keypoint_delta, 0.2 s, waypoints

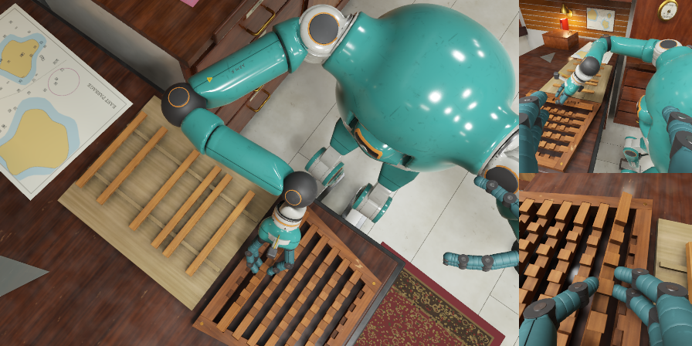R 15 989 88, -28 77 -57, -93 -7 36, 14, tips 0 -16 145, 12 18 147, -12 13 147. L 354 709 139, -82 38 44, 46 -3 89, 126, tips 0 75 145, 12 -74 147, -12 -74 147. Base. Camera 1836, 0 95 30, 100 0 0

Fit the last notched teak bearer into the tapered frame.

R502502499488498505513500495t500506498i500500500m500492497 L500500500 B500500500
